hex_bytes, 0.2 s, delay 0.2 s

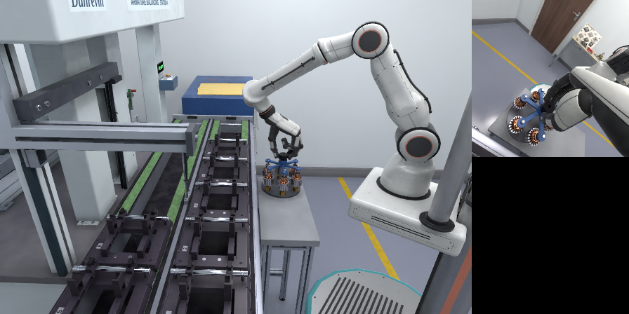R 202 549 1147, 0 100 -1, 100 0 7, 30, tips 22 41 177, 34 92 178, 9 92 178, -14 57 94, -31 55 84. Base. Camera 1494, 0 44 90, 100 -1 0

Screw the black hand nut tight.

800800800800800800E8F80B8467E57FC7D97EB7FF7D07F58018077E080680B7E1800800800
